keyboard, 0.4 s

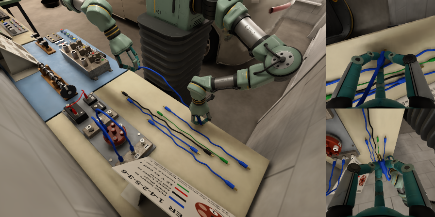R -116 443 557, 46 87 -20, 87 -39 28, 8, tips 0 -10 142, 15 11 146, -7 -2 140. L 206 685 431, 21 97 -11, 89 -24 -39, 11, tips 0 18 146, 9 -5 145, -9 -6 146. Base. Camera 1535, 1 80 60, 100 -2 0

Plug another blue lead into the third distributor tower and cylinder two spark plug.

R> a2 f7 s2 x8 middle 1 1 0 L> a3 r7 s3 x11 thumb 0 -2 -2 index -2 1 -3 middle 2 2 -4
